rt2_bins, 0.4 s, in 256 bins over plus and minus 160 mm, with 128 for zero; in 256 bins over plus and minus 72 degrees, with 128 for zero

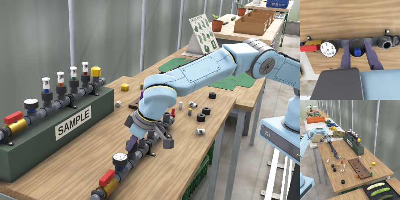R 807 87 89, 31 -25 -92, -62 -78 0, 32. Base. Camera 1078 882 571, -35 -86 -37, -93 36 5

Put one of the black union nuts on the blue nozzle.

0 130 126 128 127 128 102 163 128 128 128
